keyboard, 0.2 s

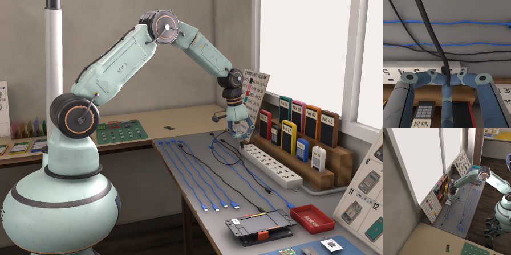R 178 449 1307, 17 99 4, 23 -8 97, 2, tips 0 -9 133, 6 6 134, -8 4 131. Base. Camera 515, -1 29 96, 100 4 0

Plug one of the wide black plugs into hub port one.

> d11 r11 w5 j6 x2 thumb 0 1 0 index -1 -1 -1 middle 1 -1 -1
